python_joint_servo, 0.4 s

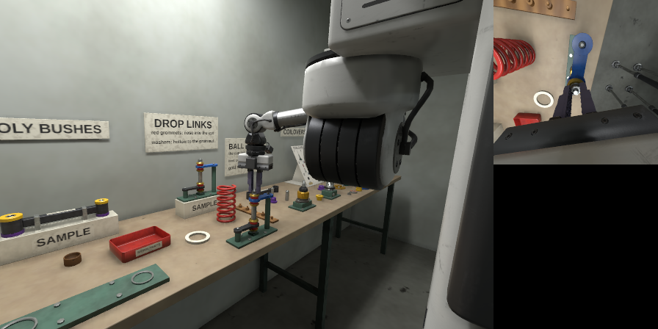R joints 89 105 -95 108 -78 81 90, 633 -272 913, 0 -1 -100, -95 -31 0, 16. Torso joints 620. Base. Camera 137 324 1119, 66 -73 -15, -74 -67 2
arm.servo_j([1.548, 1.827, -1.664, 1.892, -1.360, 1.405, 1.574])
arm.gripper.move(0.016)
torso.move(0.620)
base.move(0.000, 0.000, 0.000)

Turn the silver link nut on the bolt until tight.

arm.servo_j([1.544, 1.854, -1.686, 1.891, -1.333, 1.382, 2.071])
arm.gripper.move(0.000)
